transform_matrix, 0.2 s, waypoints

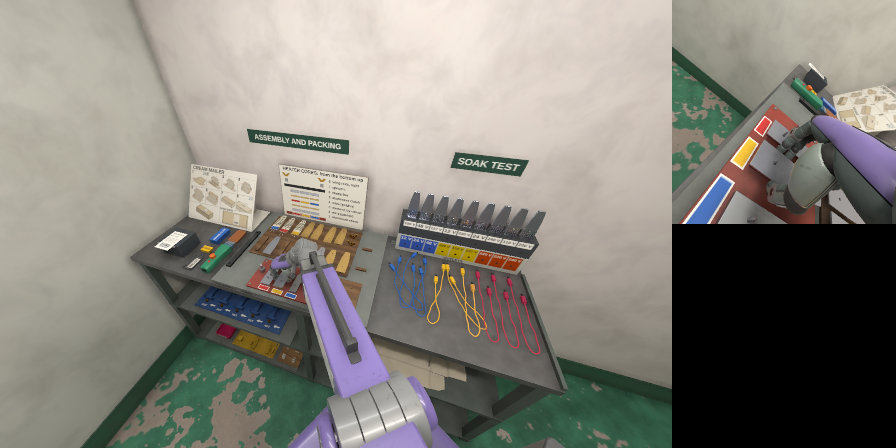R 626 -126 844, 5 0 -100, 87 49 4, 37, tips 15 20 122, 24 72 123, 7 73 123, -8 28 64, -17 31 56. Base. Camera 20 113 1616, 59 -52 -62, -66 -75 0
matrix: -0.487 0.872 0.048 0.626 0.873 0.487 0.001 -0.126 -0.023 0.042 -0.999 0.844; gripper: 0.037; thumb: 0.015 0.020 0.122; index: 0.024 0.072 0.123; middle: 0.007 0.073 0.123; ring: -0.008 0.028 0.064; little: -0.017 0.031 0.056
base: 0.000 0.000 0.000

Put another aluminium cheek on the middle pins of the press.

matrix: -0.487 0.872 0.048 0.626 0.873 0.487 0.000 -0.126 -0.024 0.042 -0.999 0.840; gripper: 0.022; thumb: 0.016 0.030 0.120; index: 0.024 0.068 0.122; middle: 0.006 0.067 0.121; little: -0.017 0.031 0.057
